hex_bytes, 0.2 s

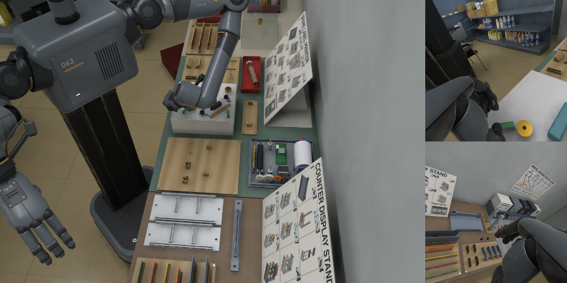R -348 649 331, 0 100 0, 65 0 -76, 96, tips 17 -13 122, 29 106 123, 6 107 125, -18 107 121. L -163 1001 1002, 21 93 28, 87 -4 -50, 10, tips 17 -28 108, 26 -65 109, 6 -44 75, -13 -40 67. Base. Camera 1125, -4 77 64, 100 5 0

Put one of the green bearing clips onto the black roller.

8008008008008008000008008008008008008008008008008008008007907F99128467F0761E5F800800800800800800800800800800800800800800800
